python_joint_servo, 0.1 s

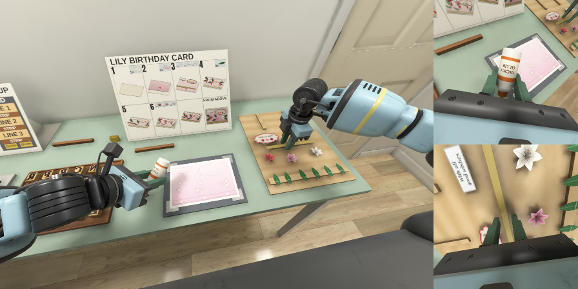R joints 103 53 -81 90 -99 86 -54, 548 -341 20, 0 0 -100, -100 -1 0, 25. L joints 92 56 -81 137 40 -54 45, 453 111 75, 52 -51 -68, -69 -72 1, 33. Torso joints 385. Base. Head -10 49. Camera 199 -14 478, 64 -12 -76, -18 -98 0
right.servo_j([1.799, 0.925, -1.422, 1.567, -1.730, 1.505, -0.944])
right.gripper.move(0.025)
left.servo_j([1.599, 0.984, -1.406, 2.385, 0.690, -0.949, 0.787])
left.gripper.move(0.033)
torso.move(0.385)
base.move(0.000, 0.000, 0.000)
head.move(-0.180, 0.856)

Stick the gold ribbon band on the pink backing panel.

left.servo_j([1.604, 1.105, -1.368, 2.400, 0.731, -0.935, 0.791])
left.gripper.move(0.023)
head.move(-0.178, 0.857)
